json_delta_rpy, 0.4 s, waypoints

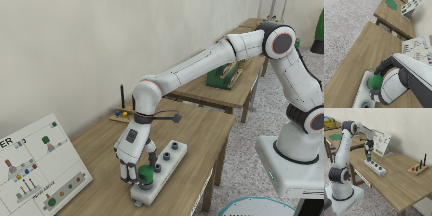R 666 184 109, -19 -21 -96, 60 75 -29, 48, tips 22 30 176, 34 100 178, 9 101 178, -14 58 83, -31 58 75. Base. Camera 586 794 697, 3 -88 -48, -100 -4 1

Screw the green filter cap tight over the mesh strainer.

{"arm": {"position": {"x": 1.3, "y": -1.9, "z": -0.2}, "rotation": {"roll": -1.2, "pitch": -0.1, "yaw": -32.9}, "grip": 0.25, "thumb": {"thumb_x": 1.8, "thumb_y": 24.3, "thumb_z": -5.6}, "index": {"index_x": -1.6, "index_y": -11.4, "index_z": -2.5}, "middle": {"middle_x": -0.4, "middle_y": -12.8, "middle_z": -3.3}, "ring": {"ring_x": 0.0, "ring_y": 1.6, "ring_z": -2.2}, "little": {"little_x": 0.2, "little_y": 0.7, "little_z": -2.1}}, "base": {"forward": 0.0, "left": 0.4, "turn_left": 0.0}}
